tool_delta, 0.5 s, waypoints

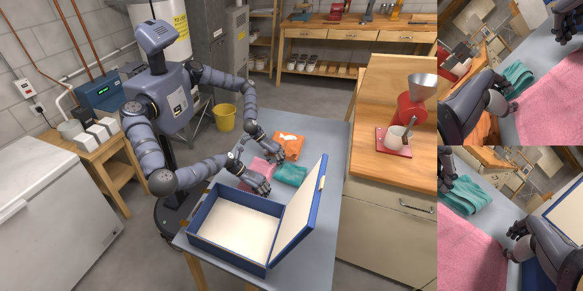R 120 818 637, 24 96 -12, 87 -27 -42, 27, tips 15 26 124, 21 68 125, 4 68 125, -13 68 122, -28 70 109. L 210 818 810, 21 96 -17, -75 27 61, 27, tips 15 -26 124, 21 -68 125, 4 -68 125, -13 -68 122, -28 -70 109. Base. Camera 854, -6 64 77, 100 9 0

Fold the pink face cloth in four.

R500518479505500500504t500498500i500502500m500502500r500502500l500502500 L499483479494500500504t500502500i500498500m500498500r500498500l500498500
